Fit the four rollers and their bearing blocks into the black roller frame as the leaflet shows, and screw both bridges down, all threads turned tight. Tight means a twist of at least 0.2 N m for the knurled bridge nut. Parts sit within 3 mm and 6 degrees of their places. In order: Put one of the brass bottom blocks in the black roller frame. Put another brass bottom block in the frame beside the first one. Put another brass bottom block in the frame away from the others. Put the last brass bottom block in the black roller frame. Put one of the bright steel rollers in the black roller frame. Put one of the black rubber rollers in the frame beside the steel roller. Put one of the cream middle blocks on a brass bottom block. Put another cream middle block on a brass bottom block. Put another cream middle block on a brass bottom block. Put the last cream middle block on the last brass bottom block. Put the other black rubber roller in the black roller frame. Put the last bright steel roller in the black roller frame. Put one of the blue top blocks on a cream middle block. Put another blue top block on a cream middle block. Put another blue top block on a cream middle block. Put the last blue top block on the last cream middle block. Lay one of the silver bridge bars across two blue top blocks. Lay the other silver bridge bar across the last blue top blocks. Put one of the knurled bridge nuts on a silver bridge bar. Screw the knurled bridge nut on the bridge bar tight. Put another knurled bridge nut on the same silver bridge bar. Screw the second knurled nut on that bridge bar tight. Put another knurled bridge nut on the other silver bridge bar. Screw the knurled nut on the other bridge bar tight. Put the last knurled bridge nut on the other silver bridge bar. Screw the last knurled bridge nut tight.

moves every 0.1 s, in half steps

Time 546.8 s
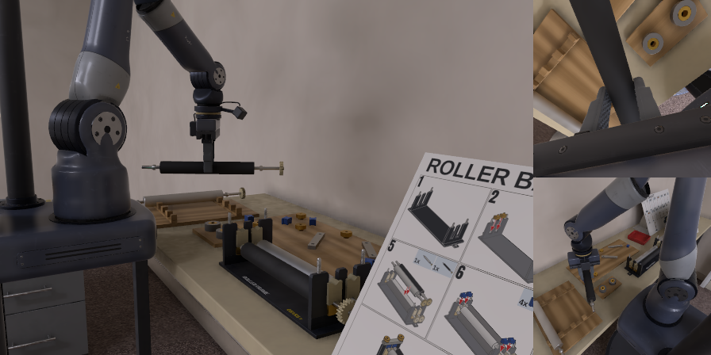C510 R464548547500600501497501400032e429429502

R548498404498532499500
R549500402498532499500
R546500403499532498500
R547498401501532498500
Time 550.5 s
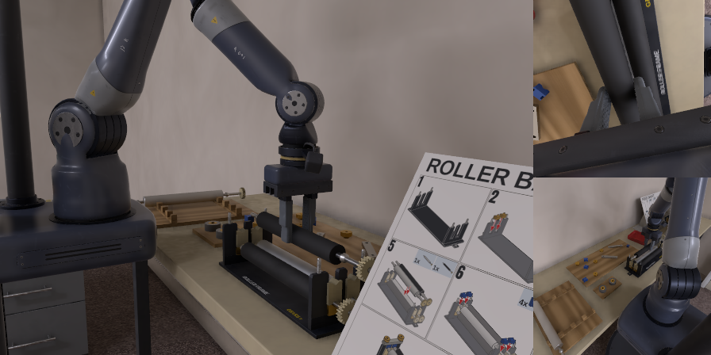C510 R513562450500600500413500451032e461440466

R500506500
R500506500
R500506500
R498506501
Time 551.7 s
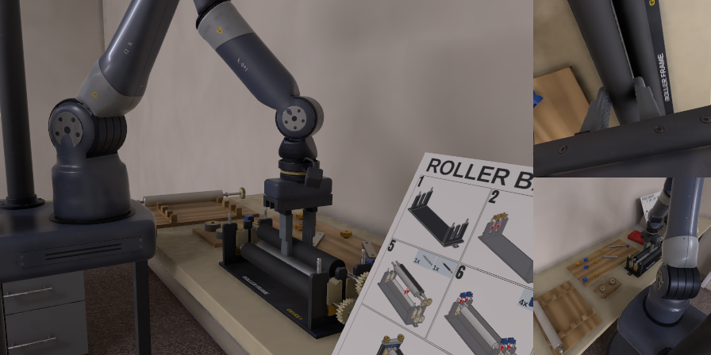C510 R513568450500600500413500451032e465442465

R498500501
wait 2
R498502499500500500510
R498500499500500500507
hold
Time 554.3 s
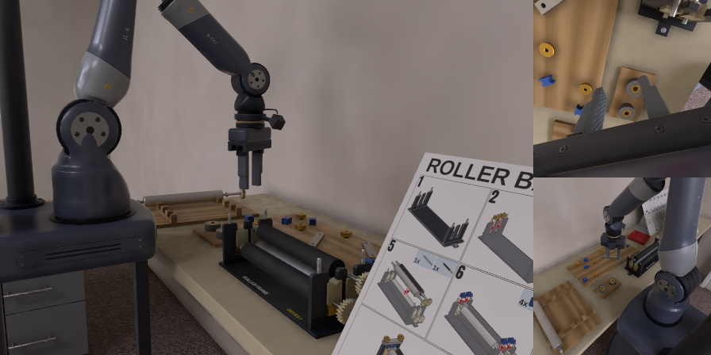C510 R489551516501600499454499411044e439430493

R466500605502468501500
R466502605502468501500
R464502604502468501500
R467500603502468501500
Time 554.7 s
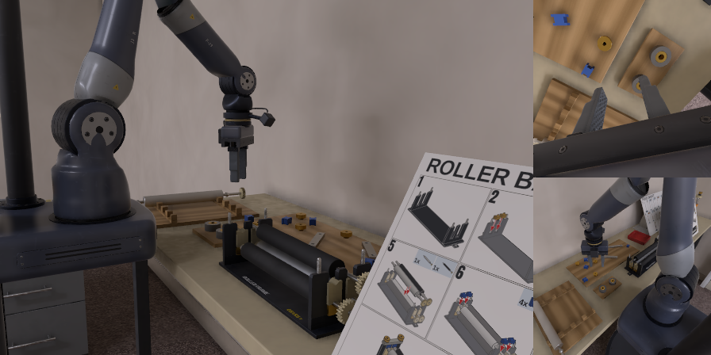C510 R481551539501600499477499403044e438431502

R467500603502468501500
R467500603502470501500
R466500605502470501500
R465502602501470502500
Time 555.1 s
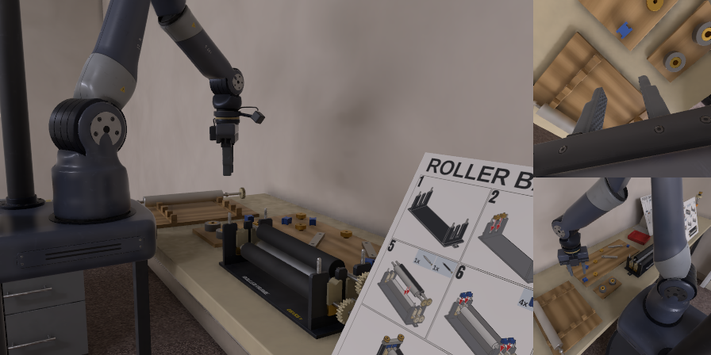C510 R473551561501600499501499400044e437434513

R465502602502470501500
R465502602502472501500
R465504602502472501500
R468510599502474501500
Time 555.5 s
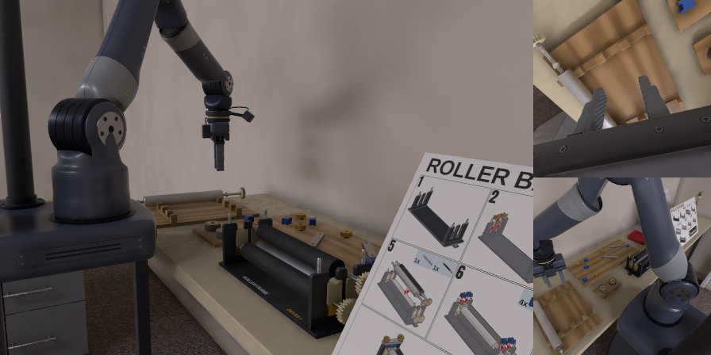C510 R465552584501600500523499403044e436440526

R469516595502476501500
R468526591500476500500
R475536570500480500500
R484542545502486501500
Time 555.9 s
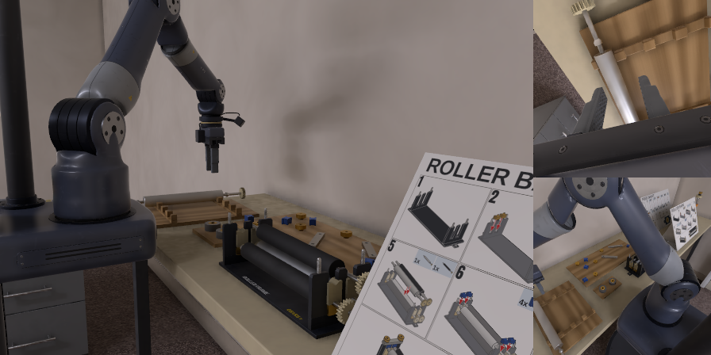C510 R459557602501600499538499407044e435450540

R494538521502492501500
R498530506502496501500
R500518500
hold
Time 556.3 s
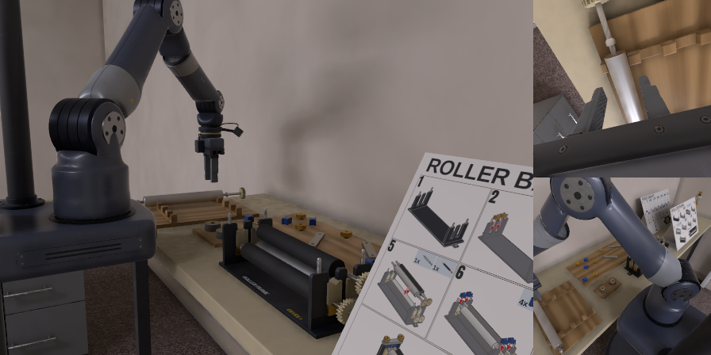C510 R458565607500600500543500410044e436454544

hold
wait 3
R499498496
hold
hold
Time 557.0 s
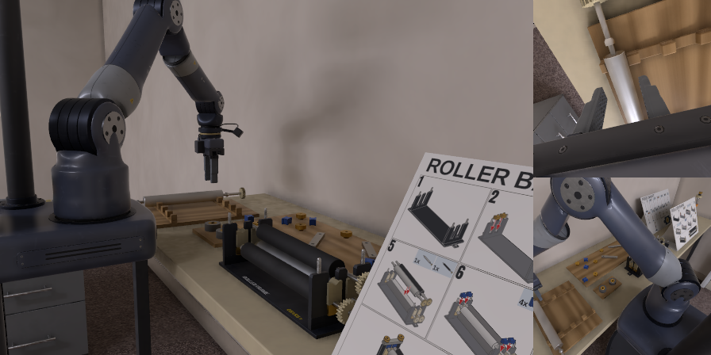C510 R458565606500600500543500410044e436454544

hold
R484500491
R465504483
R451508477
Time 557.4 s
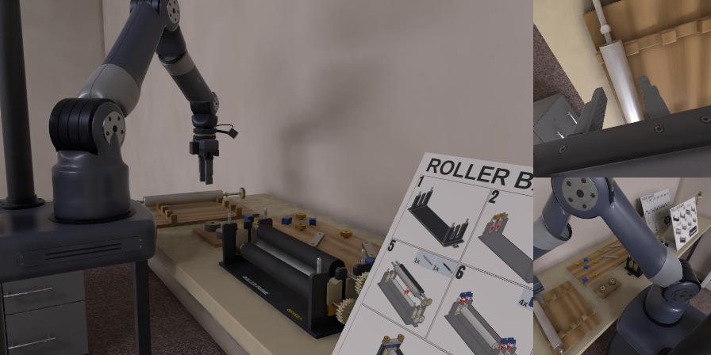C510 R453566604500600500543500410044e434452543

R447510475
R445516475
R449522476
R462530482
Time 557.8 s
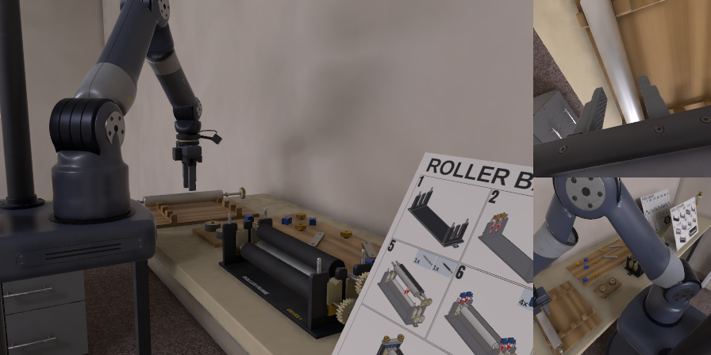C510 R441570599500600500543500410044e429450542

R476536489
R490534493
R497524497
R499512498
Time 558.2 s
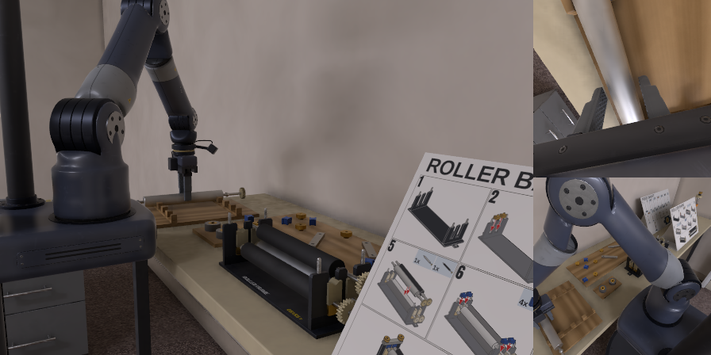C510 R439577598500600500543500410044e428453546

hold
hold
R501498498500500500476
hold
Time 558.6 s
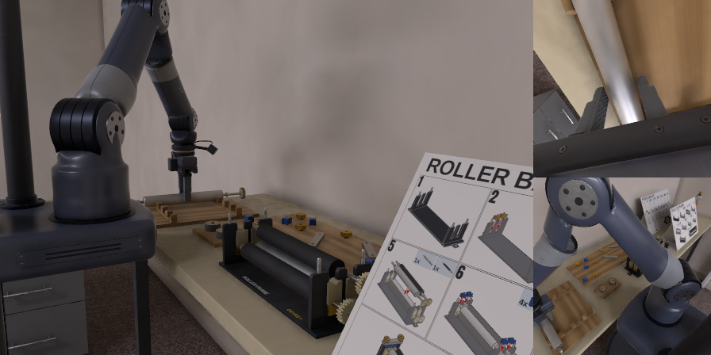C510 R439577598500600500543500410036e428453546

hold
hold
hold
hold
R501476498
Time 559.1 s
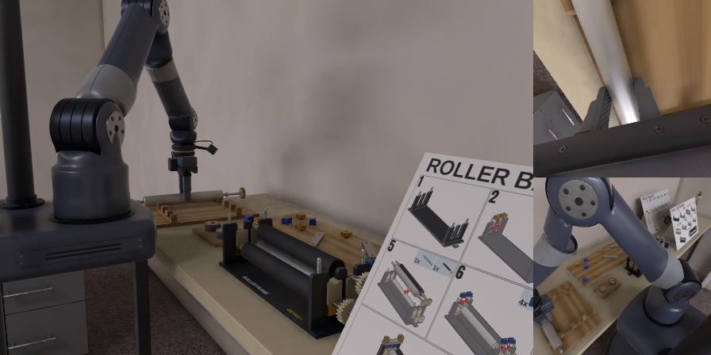C510 R439577598500600500543500410032e428453546

R501448498
R502418494502504501500
R505400485500508500500
R515400465500514500500
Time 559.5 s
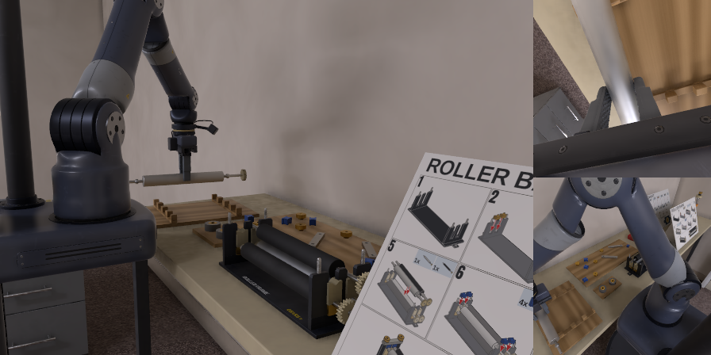C510 R440559596500600500539500408032e427445537

R524416442500520500500
R530440421500524500500
R534460410501526498500
R538478403500526500500
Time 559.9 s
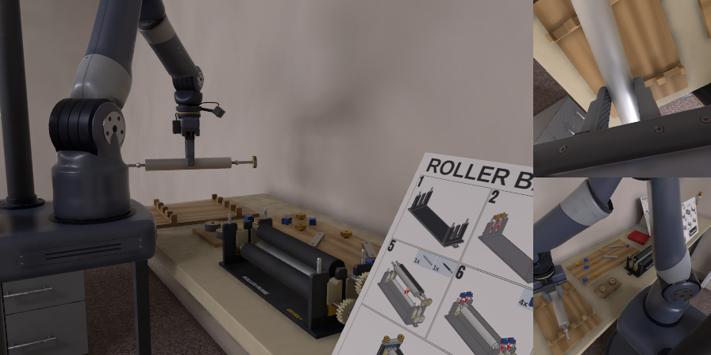C510 R447548578500600500521500402032e427435520

R539488399500526500500
R539496399500526500500
R540498397498528499500
R539498399498530499500
